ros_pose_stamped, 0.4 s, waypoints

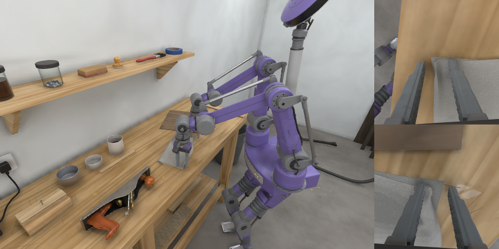R 344 -190 21, 0 0 -100, -90 44 0, 34. L 464 62 21, 0 0 -100, 90 -44 0, 34. Camera 602 847 735, -17 -84 -51, -98 18 3
right_pose: {position: {x: 0.3441, y: -0.1904, z: 0.0211}, orientation: {x: 0.529, y: -0.849, z: -0.001, w: 0.001}}
right_gripper: {position: 0.0339}
left_pose: {position: {x: 0.4645, y: 0.0620, z: 0.0209}, orientation: {x: -0.849, y: -0.528, z: 0.002, w: 0.001}}
left_gripper: {position: 0.0344}

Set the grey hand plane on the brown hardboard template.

right_pose: {position: {x: 0.3442, y: -0.1904, z: 0.0251}, orientation: {x: 0.529, y: -0.849, z: -0.001, w: 0.001}}
left_pose: {position: {x: 0.4647, y: 0.0620, z: 0.0248}, orientation: {x: -0.849, y: -0.528, z: 0.002, w: 0.001}}
